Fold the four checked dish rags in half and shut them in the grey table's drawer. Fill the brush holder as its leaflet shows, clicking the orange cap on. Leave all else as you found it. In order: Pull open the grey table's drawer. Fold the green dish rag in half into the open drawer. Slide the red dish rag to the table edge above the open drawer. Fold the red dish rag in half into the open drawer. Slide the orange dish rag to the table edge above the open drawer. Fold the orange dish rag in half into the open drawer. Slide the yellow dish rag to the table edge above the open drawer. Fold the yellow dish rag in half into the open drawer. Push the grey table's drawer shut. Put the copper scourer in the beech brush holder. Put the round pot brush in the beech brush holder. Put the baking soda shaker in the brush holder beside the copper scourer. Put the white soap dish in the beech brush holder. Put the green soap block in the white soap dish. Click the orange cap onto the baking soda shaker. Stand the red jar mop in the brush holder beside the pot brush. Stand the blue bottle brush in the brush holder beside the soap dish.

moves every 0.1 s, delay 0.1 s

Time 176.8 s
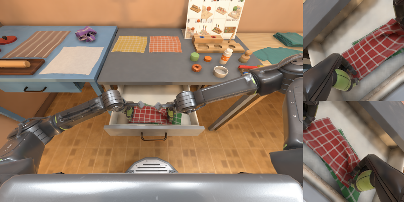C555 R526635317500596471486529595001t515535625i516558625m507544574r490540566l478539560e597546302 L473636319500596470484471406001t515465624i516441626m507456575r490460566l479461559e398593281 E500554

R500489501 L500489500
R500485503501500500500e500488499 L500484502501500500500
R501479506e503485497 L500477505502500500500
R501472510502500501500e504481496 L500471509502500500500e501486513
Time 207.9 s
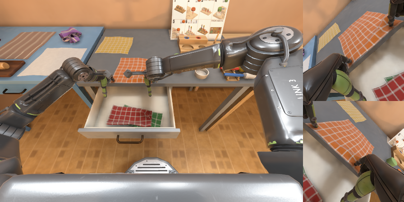C555 R493614352500600499484501599068t515488623i515598626m506544575r490540566l479539560e568539310 L440615349501600498485498401073t515513623i515393623m507456575r490460566l479461559e383584273 E500554

R499501498i502496501 L499500499
R499497499 L499497500
R499493500 L499493501
R499490501 L499490502i499497498
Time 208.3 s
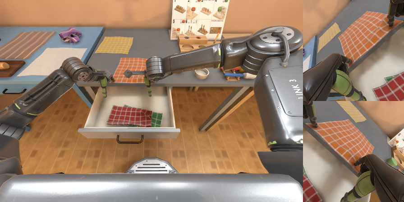C555 R493613351500600498484502599068t515488623i516597626m506544575r490540566l479539560e568539310 L439615349501600497486497401073t515513623i515393623m507456575r490460566l479461559e383583273 E500554

R500490501i499505499 L500489501i500498499
R501493501i498510497 L501492500i501500500
Ri498509497
hold
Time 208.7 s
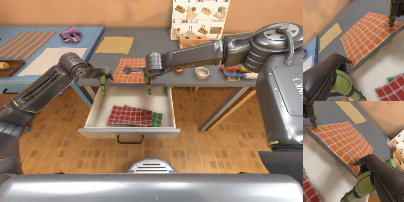C555 R495608354500600497485503599070t515488623i516601625m506544575r490540566l479539560e569536311 L441610353501600497485497401072t515513623i514396624m507456575r490460566l479461559e384580278 E500554

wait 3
R502499499 L502498499
hold
L502499499
hold
